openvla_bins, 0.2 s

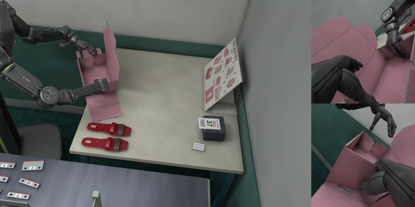R -357 -79 1755, -24 56 79, -16 -83 53, 0, tips 9 39 103, 18 45 106, 3 50 107, -11 39 102, -23 41 92. L -418 -292 1811, 32 76 56, -87 2 48, 81, tips 14 9 104, 18 -89 104, 3 -89 105, -10 -90 102, -24 -88 86. Base. Camera 2045, 6 -70 -71

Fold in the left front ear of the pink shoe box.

128 128 128 128 128 128 0 128 128 128 128 128 128 128 128 128 128 128 128 128 128 128 112 131 133 130 109 113 255 128 128 128 128 128 128 128 128 128 128 128 128 128 128 128 128 128 128
